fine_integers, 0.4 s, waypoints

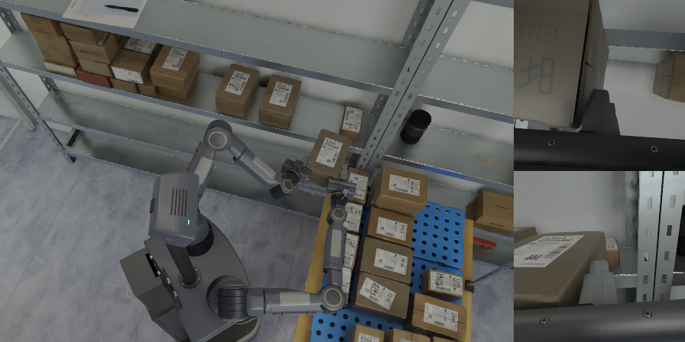R 716 37 1129, 69 72 4, 72 -70 1, 0. L 599 147 1133, 84 42 -34, -47 88 -6, 0. Base. Camera -44 -474 2583, 26 41 -87, 86 -51 2
71587,3743,112904,-17107,-7381,-17851,0,59892,14672,113283,-5034,18654,2721,0,0,0,0

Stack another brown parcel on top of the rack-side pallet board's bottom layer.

70036,5492,113310,-16603,-7741,-17590,33,60523,13689,113632,-4816,18552,2392,0,712,718,-463
